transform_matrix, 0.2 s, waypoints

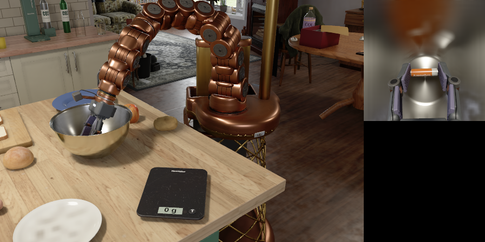R 428 -510 57, 32 -42 -85, -80 -60 0, 49. Camera 1441 -211 586, -91 1 -43, 2 100 -2
matrix: 0.504 -0.803 0.318 0.428 -0.682 -0.596 -0.424 -0.510 0.529 -0.003 -0.848 0.057; gripper: 0.049

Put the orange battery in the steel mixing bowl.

matrix: 0.504 -0.803 0.318 0.428 -0.682 -0.596 -0.423 -0.510 0.530 -0.004 -0.848 0.045; gripper: 0.039
